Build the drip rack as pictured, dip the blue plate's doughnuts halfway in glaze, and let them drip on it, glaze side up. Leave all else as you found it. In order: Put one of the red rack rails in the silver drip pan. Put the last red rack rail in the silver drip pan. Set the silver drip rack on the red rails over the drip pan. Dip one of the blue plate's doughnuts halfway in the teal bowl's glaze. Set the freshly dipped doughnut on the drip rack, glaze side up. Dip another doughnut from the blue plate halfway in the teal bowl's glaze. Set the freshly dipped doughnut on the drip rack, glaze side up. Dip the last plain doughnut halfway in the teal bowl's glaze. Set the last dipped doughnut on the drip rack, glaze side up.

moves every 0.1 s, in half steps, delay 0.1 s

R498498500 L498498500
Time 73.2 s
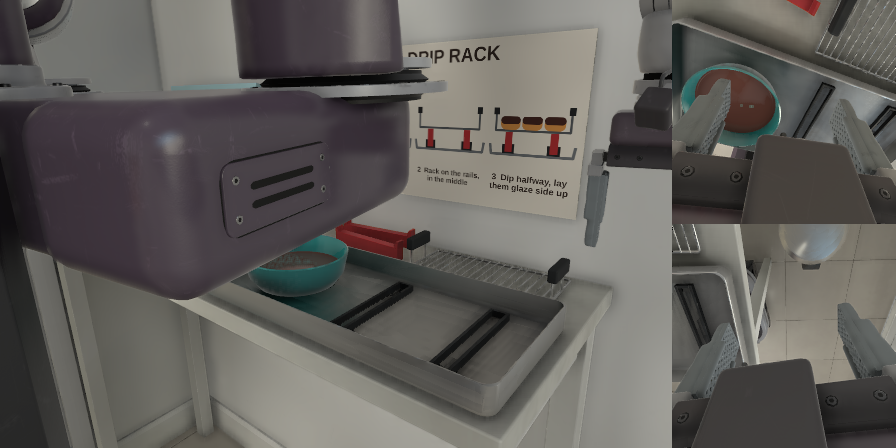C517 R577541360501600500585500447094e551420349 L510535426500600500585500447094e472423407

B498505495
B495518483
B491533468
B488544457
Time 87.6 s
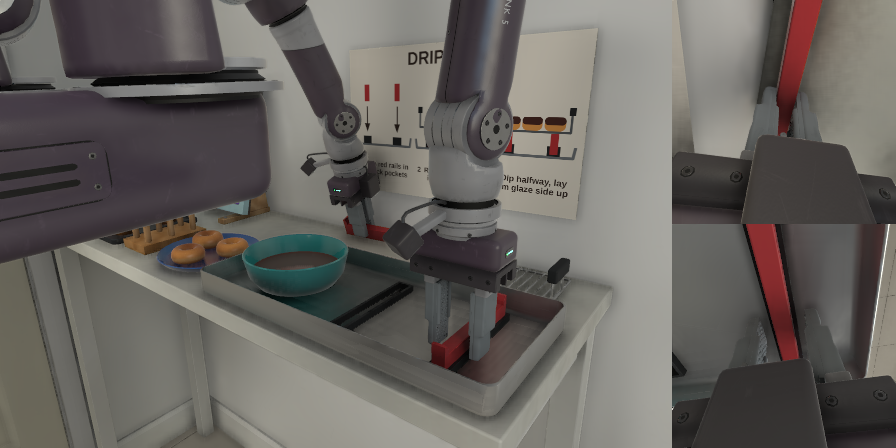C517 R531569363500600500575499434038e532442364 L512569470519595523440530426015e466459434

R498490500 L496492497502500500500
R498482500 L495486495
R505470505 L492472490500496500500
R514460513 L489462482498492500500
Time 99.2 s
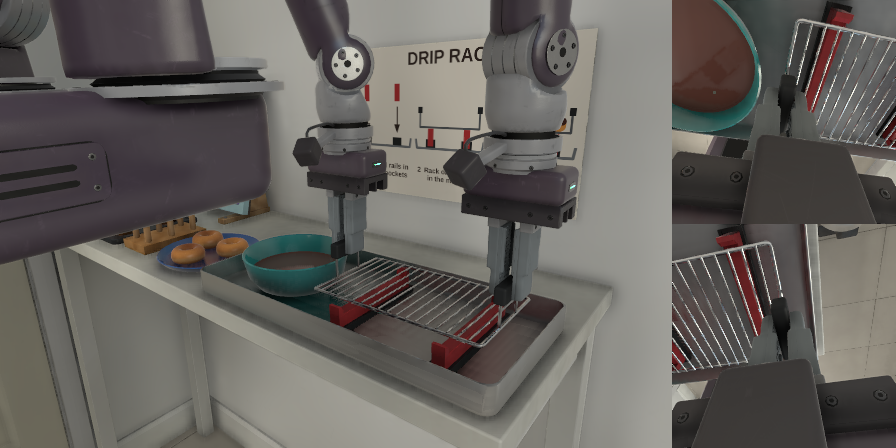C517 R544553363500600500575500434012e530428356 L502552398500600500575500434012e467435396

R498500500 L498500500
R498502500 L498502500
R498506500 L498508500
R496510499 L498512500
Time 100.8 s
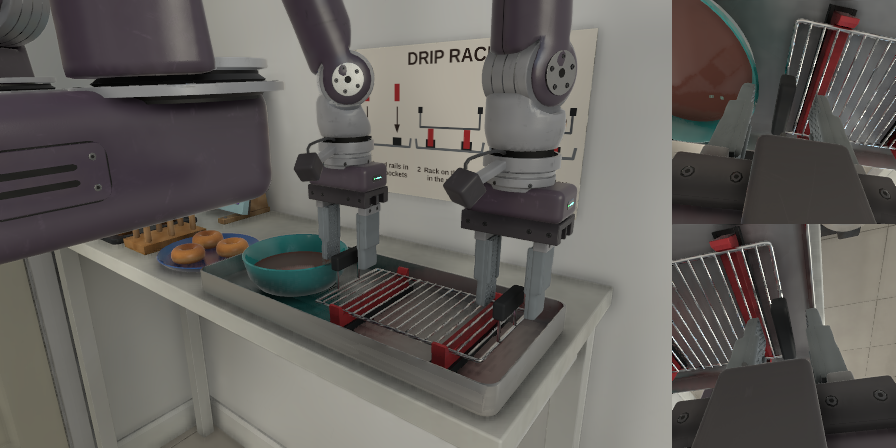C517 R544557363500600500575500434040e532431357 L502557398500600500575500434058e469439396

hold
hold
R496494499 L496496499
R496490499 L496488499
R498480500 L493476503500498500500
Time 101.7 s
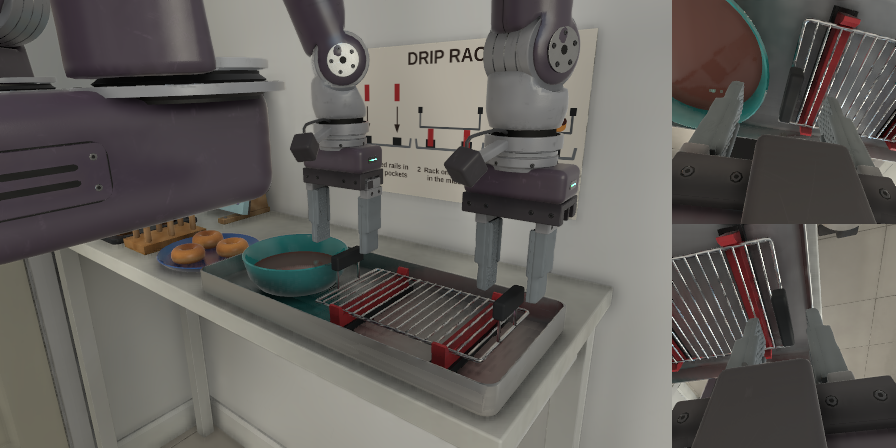C517 R544551363500600500575500434040e528424355 L499549402500600500579500439071e464431399

R496474501 L428492567500468500500
R498486500 L420504574502464500500
L418510578502464502500
L416514577502464502500
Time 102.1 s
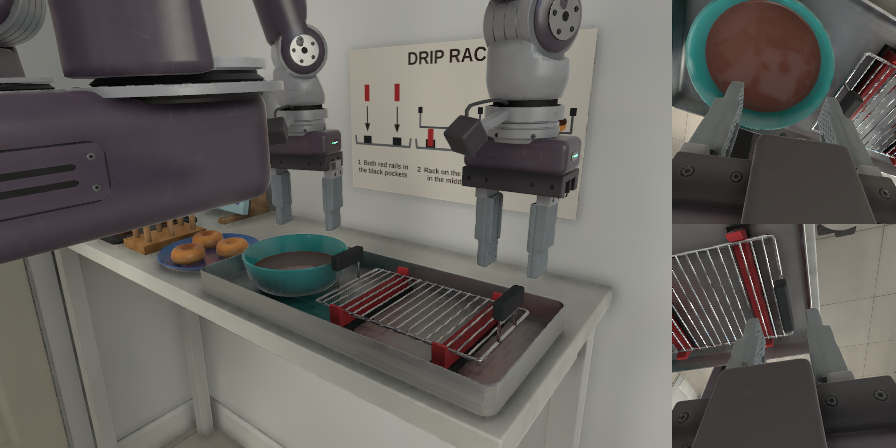C517 R543546363500600500575500434040e526422354 L484548416501600500591499459071e457427410

R498498500 L416516577502464500500
L416514577502462500500
L416514577500462500500
L416516577502464500500
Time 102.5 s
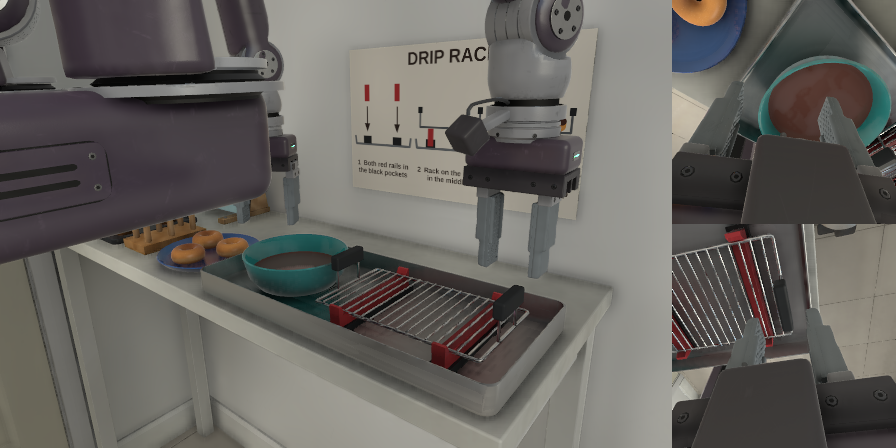C517 R544546363500600500575500434040e526422354 L467551432500600499599500484071e449428424

L416518577502464502500
L418520576502464502500
L420522576502464500500
L423526571502466500500
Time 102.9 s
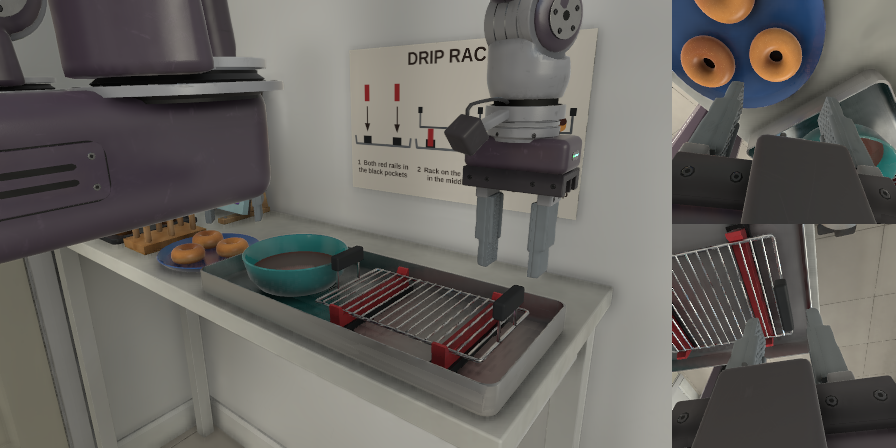C517 R543546363500600500575500434040e526422354 L451555448500600499600500510071e438431437

L431526562502468502500
L446522549502476502500
L463516534502484500500
L480508519502490500500
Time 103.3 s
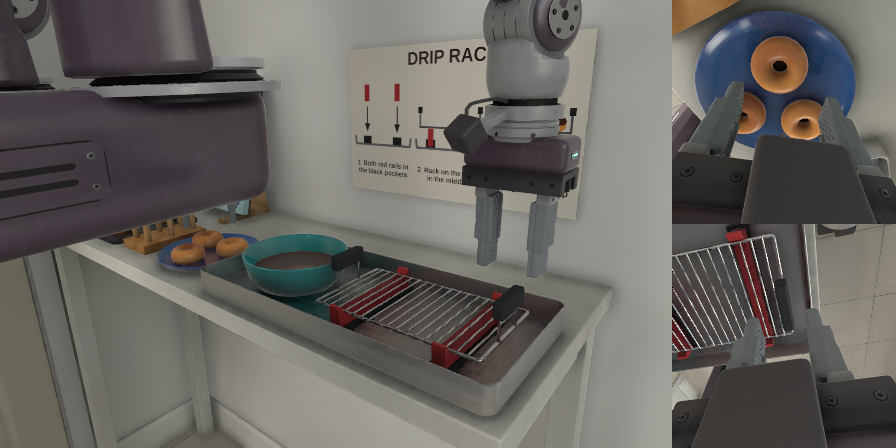C517 R543546363500600500575500434040e526422354 L438560460500600499596500529071e430436446

L491502506
hold
hold
hold
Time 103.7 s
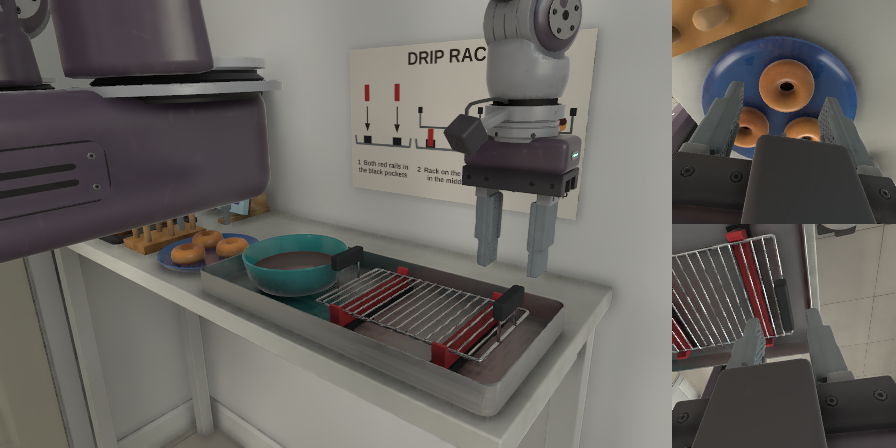C517 R543546363500600500575500434040e526422354 L437561462500600500595500532071e429436447

hold
hold
L502500500
hold
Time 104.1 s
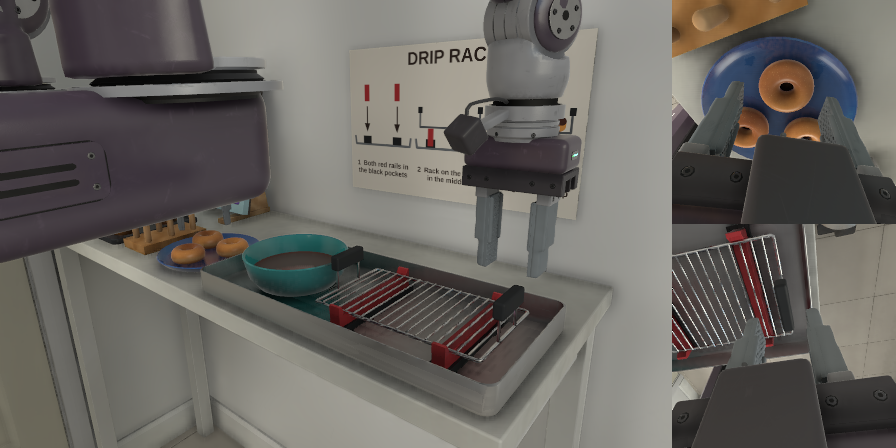C517 R543546363500600500575500434040e526422354 L437561462500600500595500532071e429437447

hold
L498498498
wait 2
L500504500
L500510500
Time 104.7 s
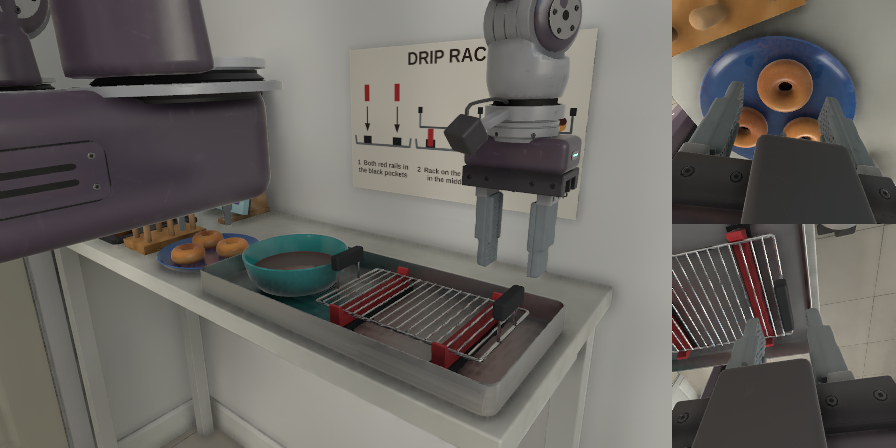C517 R543546363500600500575500434040e526422354 L437561462500600500595500532071e429437447

L500518498
L500522498
L500526500498502500500
L500524500
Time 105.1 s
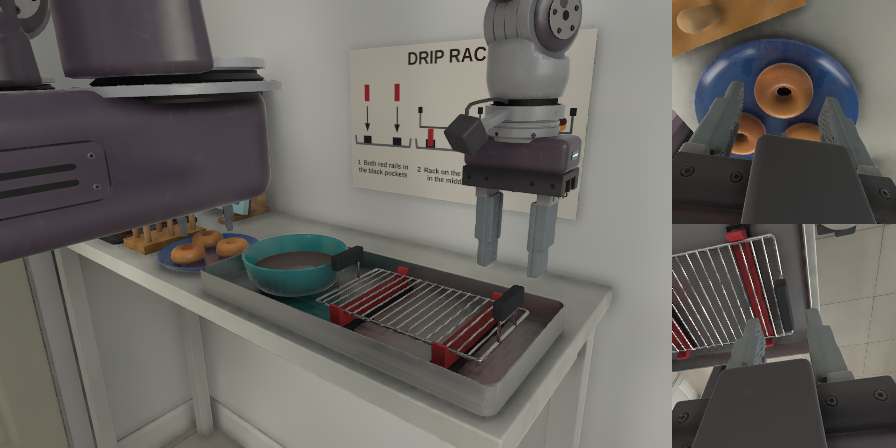C517 R543546363500600500575500434040e526422354 L438565462500600500595500532071e430441449

L498516498
L498508498
hold
hold
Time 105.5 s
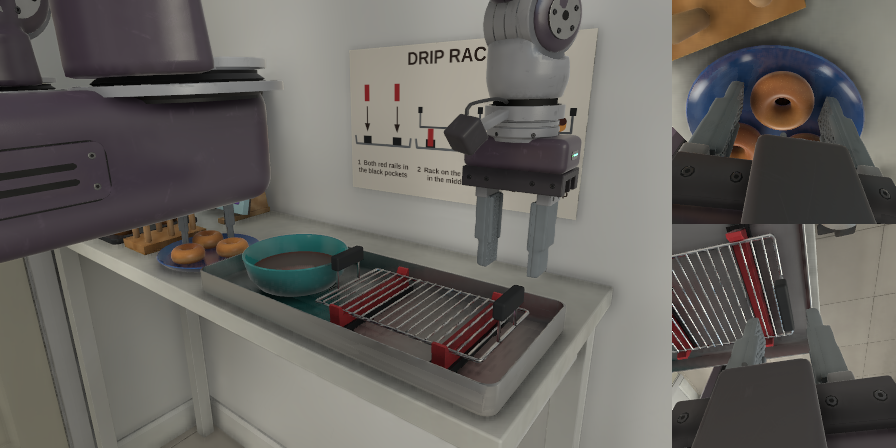C517 R543546363500600500575500434040e526422354 L438569462500600499595501531071e431444450

hold
L500500500500502498478
L500500500500504498500
L498498500502506500500
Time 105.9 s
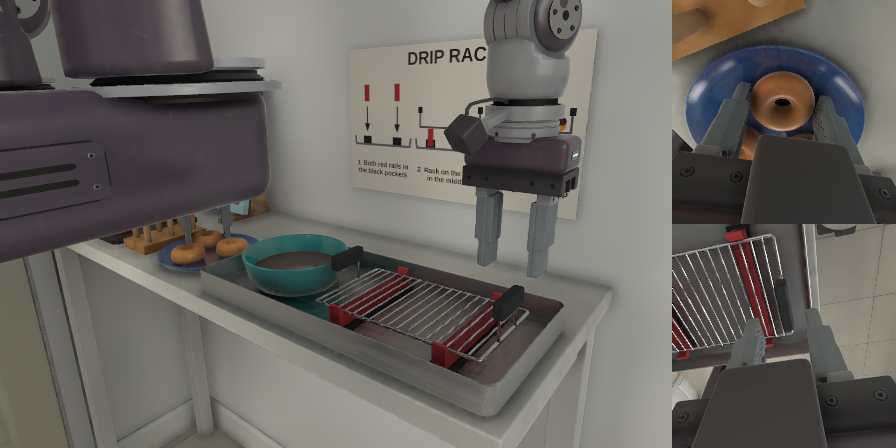C517 R543546363500600500575500434040e526422354 L438569462500600499595500530049e431444450

L498496500502506500500
L498492498500504500500
L500486498
L503474493
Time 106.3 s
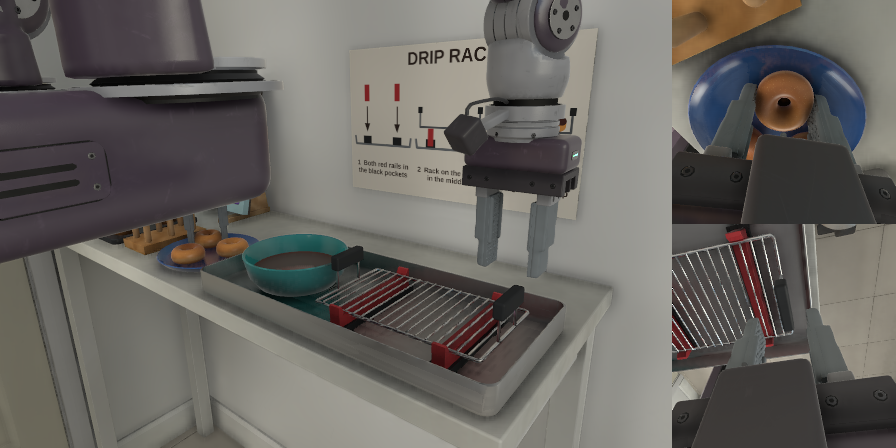C517 R543546363500600500575500434040e526422354 L438568462500600500596500527049e431442449

L511460486
L526450472
L541446459500502500500
L556452444500506500500
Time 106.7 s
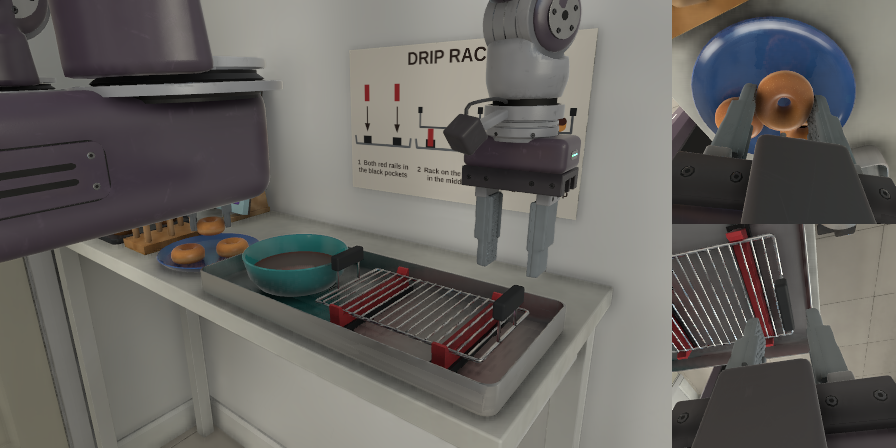C517 R543546363500600500575500434040e526422354 L443558457500600500596500527049e434434443

L566460431500508500500
L572472424500510500500
L575478421498512500500
L577484419498514500500
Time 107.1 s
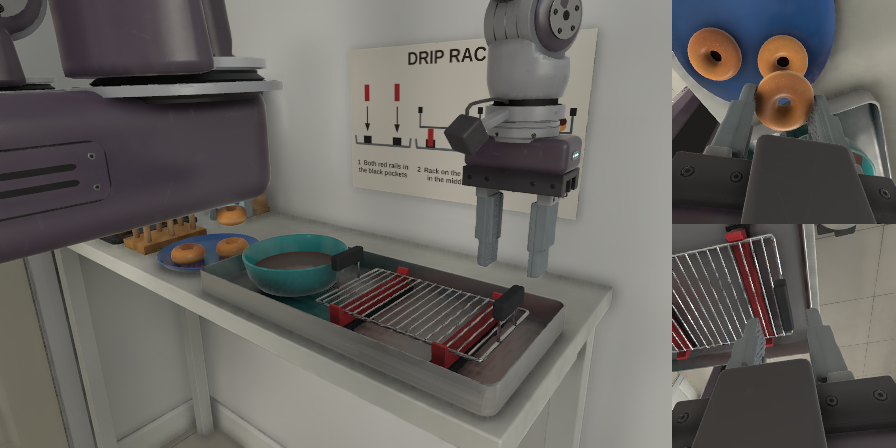C517 R543546363500600500575500434040e526422354 L457552442500600501598500520049e444428429

L577490419498514498500
L575496421498514498500
L572502422498514498500
L564512431498514500500
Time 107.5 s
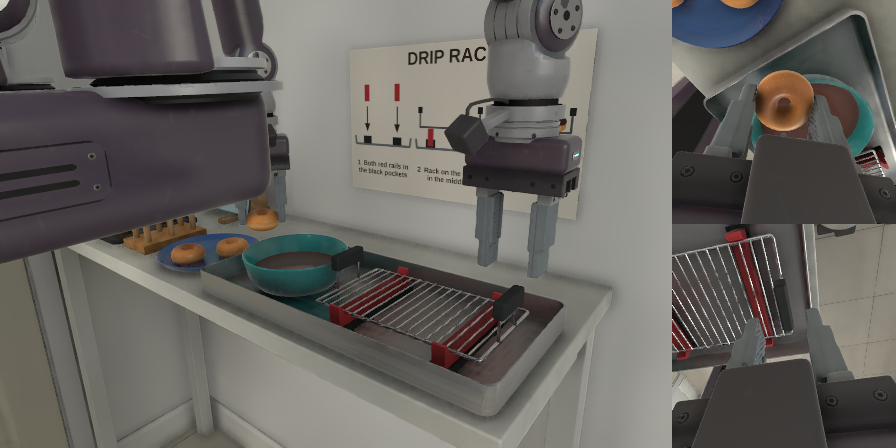C517 R543546363500600500575500434040e526422354 L473551426500600501599500510049e454428416

L552520443498514500500
L539528459500512498500
L526530472500510498500
L513526484498508498500
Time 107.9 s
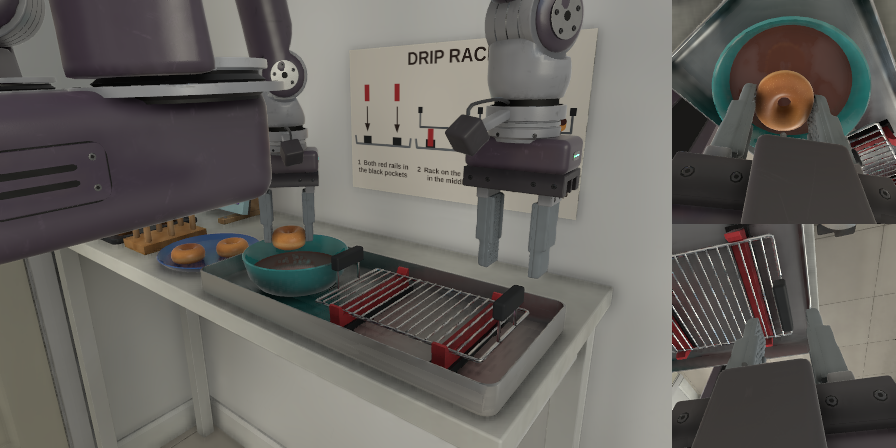C517 R544546363500600500575500434040e526422354 L482556416500600501600500502049e461433410

L506516491
L501508496
hold
hold
